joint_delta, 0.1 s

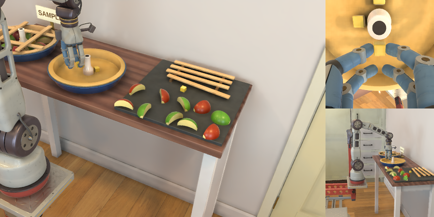R joints -7 -5 120 0 65 130, 677 42 71, 0 -1 -100, -54 -84 1, 14, tips 19 -15 147, 18 15 147, -18 11 145, -18 -11 145. Torso joints 199. Base. Camera -177 -669 683, 75 30 -60, 42 -91 7

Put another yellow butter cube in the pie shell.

R502514531501454497486t500503499i500496498m500500500r500500500 B500500500
